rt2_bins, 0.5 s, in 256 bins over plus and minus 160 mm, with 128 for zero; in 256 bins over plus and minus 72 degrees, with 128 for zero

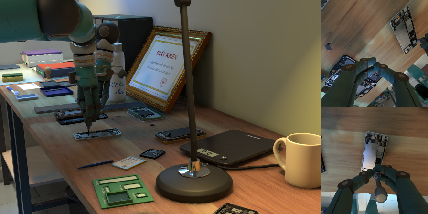R 518 -86 63, 0 0 -100, 11 -99 0, 3, tips 0 -9 145, 12 9 146, -12 13 146. L 580 46 55, -29 -12 -95, -70 -65 29, 0, tips 0 6 145, 12 -4 146, -12 -3 146. Base. Camera 172 -1256 391, 43 87 -25, 90 -45 -2

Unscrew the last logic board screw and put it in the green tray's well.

0 127 127 126 128 128 128 255 128 128 128 128 128 128 128 128 128 128 128 128 128 128 128 255 128 128 128 128 128 128 128 128 128 128 128 128
